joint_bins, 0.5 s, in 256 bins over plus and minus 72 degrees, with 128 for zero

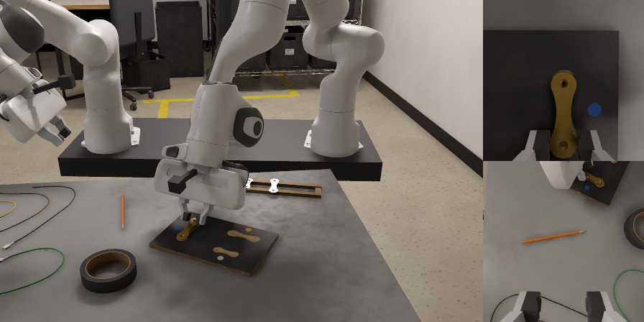R joints -82 65 89 127 -32 52 -71, 590 -277 193, -1 64 -77, 100 7 4, 36. L joints 43 37 -10 115 -4 2 -163, 632 -7 32, 42 -17 -89, -38 -92 0, 21. Camera 1490 132 565, -90 -4 -43, -4 100 0

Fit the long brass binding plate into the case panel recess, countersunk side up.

128 128 128 128 128 128 128 113 128 130 128 127 128 128 128 38
